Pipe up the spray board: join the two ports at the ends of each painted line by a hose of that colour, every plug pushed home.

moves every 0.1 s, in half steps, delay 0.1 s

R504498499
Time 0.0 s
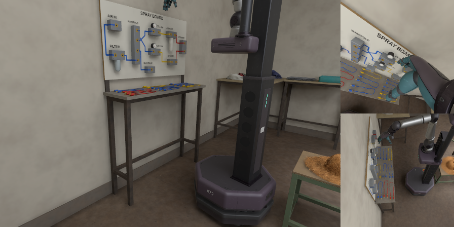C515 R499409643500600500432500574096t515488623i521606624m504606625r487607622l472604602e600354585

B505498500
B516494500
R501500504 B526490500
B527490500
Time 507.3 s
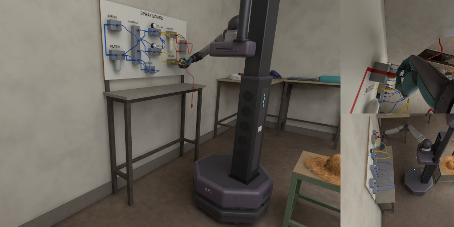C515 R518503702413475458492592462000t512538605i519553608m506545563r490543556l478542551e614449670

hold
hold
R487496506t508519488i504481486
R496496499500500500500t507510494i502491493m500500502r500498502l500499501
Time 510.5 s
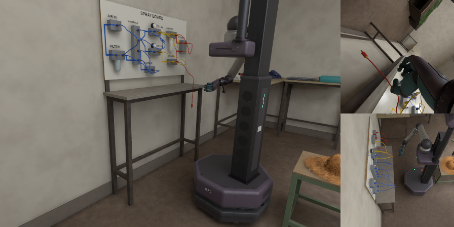C515 R571557670404511525479531407013t518527606i517567607m507543575r490540566l478539559e655460652

R471626491459526480500
R451616504459526478500
R435598514459524480500
R427576523461524479500
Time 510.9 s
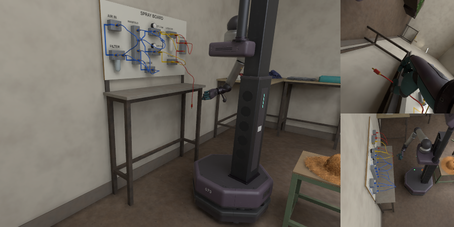C515 R567577669410528534469513406013t518527606i517567607m507543575r490540566l478539559e649474652

R432550523467520484500e427528527
R441530520475516488500e434510529
R462514513485510493500e453500523
hold
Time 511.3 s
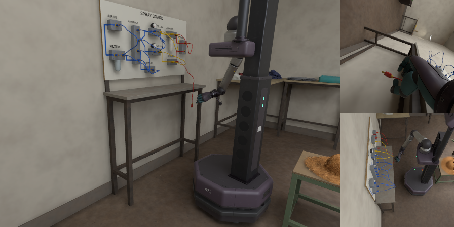C515 R557586673417542536460499409013t518527606i517567607m507543575r490540566l478539560e637481656

R492500503
hold
hold
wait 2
Re505498502
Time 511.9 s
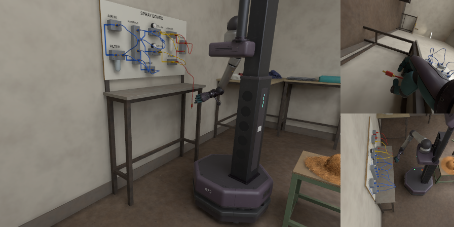C515 R556586674418543537458498409013t518527606i517567607m507543575r490540566l478539559e634480658

Re508498506
Re513498508
R502496499e516500509
Re518500509
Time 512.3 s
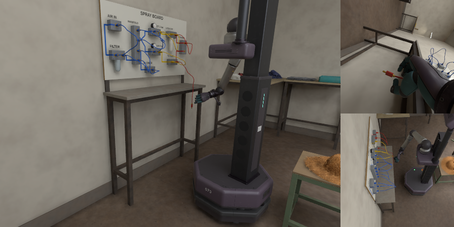C515 R556586674418543537458498409013t518527606i517567607m507543575r490540566l478539559e635481658

Re517502507
R499498498e515504506
R499500498e512504504
hold
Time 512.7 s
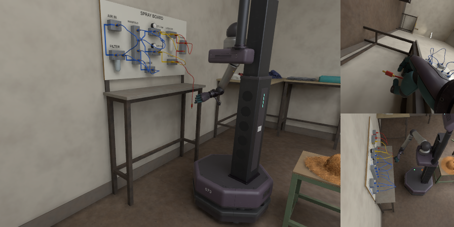C515 R556586674418543537458498409013t518527606i517567607m507543575r490540566l478539559e637481659

hold
hold
hold
R483506500500502506500
R466512499499502511500
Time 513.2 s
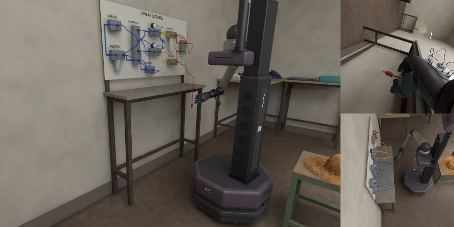C515 R556586674418543537458498409013t518527606i517567607m507543575r490540566l478539559e638481660

R458512502499502511500
R461506505
R473502507
R481500506
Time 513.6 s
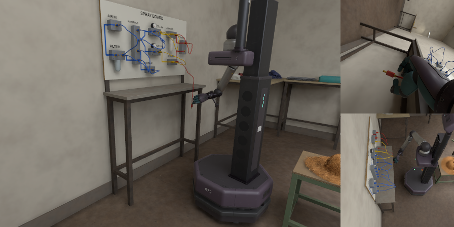C515 R551588674416540538457496410013t518527606i517567607m507543575r490540566l478539559e636486659

R489500504
hold
hold
hold
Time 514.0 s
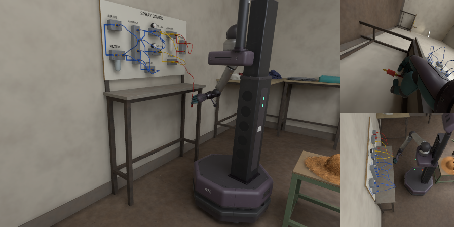C515 R548588675416539538457495410013t518527606i517567607m507543575r490540566l478539560e634487660

R500498500
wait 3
Rt500503500i501495500
hold
Rt500503500
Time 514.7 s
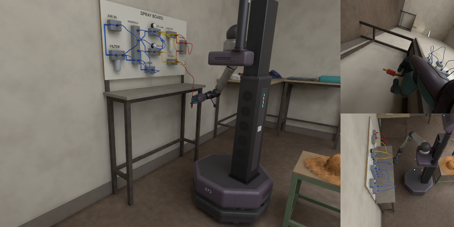C515 R548588675416539538457495410012t518528606i517566607m507543575r490540566l478539560e634487660

Rt500503500i500495500
hold
Rt500503500i500495500
Rt500503500i501495500
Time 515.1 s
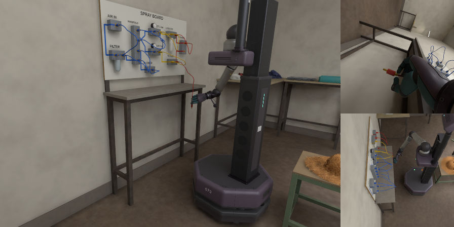C515 R548588675416539538457495410004t518532606i518559608m507543575r490540566l478539559e634487660

Rt500503500i501495500
Rt500503500i501495500
Rt500503500i500496500
Rt500501499i500498499m500500499
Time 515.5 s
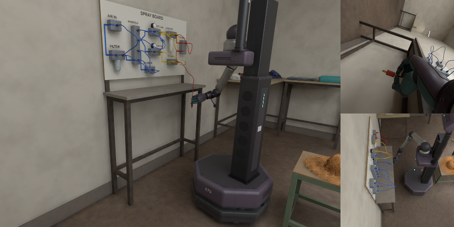C515 R548588675416539538457495410000t518535607i519554608m507543575r490540566l478539559e634487660

Rt500504497i500495497m500500498r500500498l501500498
R499498498i501495497m500500497r500500497
R499496498m500500497r500500497l500500497
R502492495m500500497r500500497
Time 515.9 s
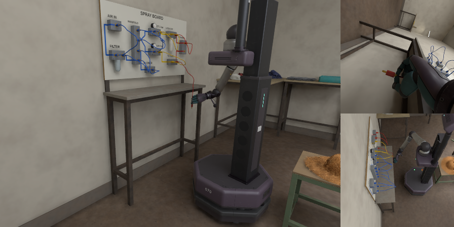C515 R548588675416539538457495410000t517535606i519553608m507543573r490540564l479539558e634487660

R506488492t501505498r500501498l500501498
R516484484i501495498m500500498r500501498
R528480476t501506497i501494497m500501498r500501498l500501498
R529482475
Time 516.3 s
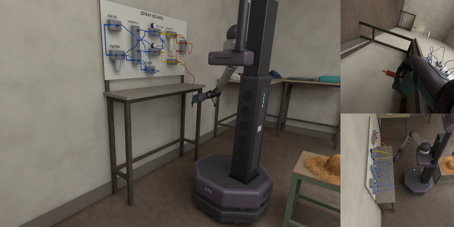C515 R549586674416539538457496410000t518535606i519552608m507543569r490541561l479540555e635485660

R523488480t501508497i502493496m500500497r500501498l500500498
Rt501509496m500500497r500501498
Ri501492495r500501498l500501498
R501498497t501509495m500501498r500501498
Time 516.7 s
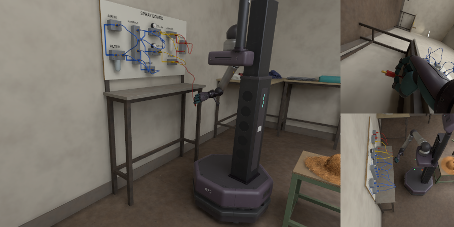C515 R552584671416539538457496410000t518536607i522552608m507544566r490542559l478540553e639483659

Rt501506497i498495497m500501498r500501498
Rt501505498i497496498
R499500498
Ri499495497e499504496
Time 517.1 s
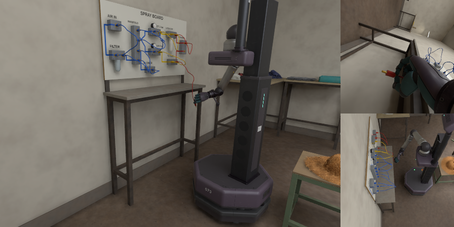C515 R552584671416539538457496410000t517536607i521552608m507545564r490543557l478541552e639483659

Re494502496
Re491500492
R500500500500500500500e487498494
Re485498493
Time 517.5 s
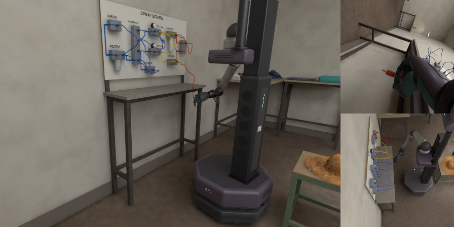C515 R552584671416539538457495410000t517536607i520552608m507545564r490543557l478541552e638483659

R499498498e485496494
R501498497e490496495
hold
hold
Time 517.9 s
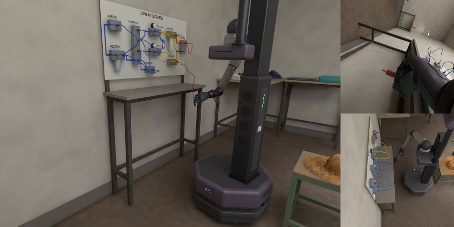C515 R552584671416539538457495410000t517536607i519552608m507545564r490543557l478541552e636482658

hold
hold
R516486505507496502500
R536472511514490504500
R564456520523480505500
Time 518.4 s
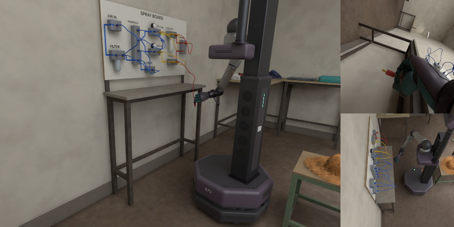C515 R553584671416539538458496410000t517536607i519552608m507545564r490543557l478541552e636482657

R584444528532474506500
R602432537538468506500
R612422544541466507500
R617414551541466507500t501506497i501494496l501500499
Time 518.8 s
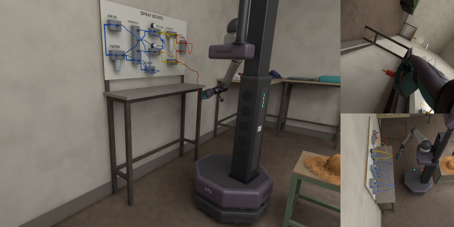C515 R566575676410530531471511405000t517536607i519552608m507545564r490543557l478541552e640474658

R616408555541466507500t501507496i501493495e535430497
R609402560541466507500t501508496i501492495m500500499
R604394562541466509500t501509495i501491494r499500499
R594388563541466509500t502510495
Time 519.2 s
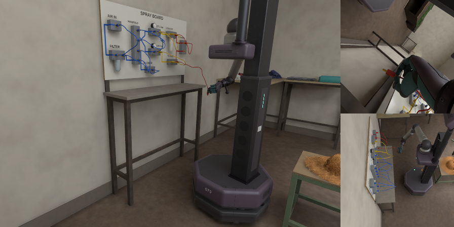C515 R584560685404520520487531406000t517536606i519552608m507545563r490543557l479541551e646462658

R584382566541466507500t502511495i502490494
R570376567541466507500
R556370570541466507500i500490494
R537364570541466509500t502509496i502491495e492436503
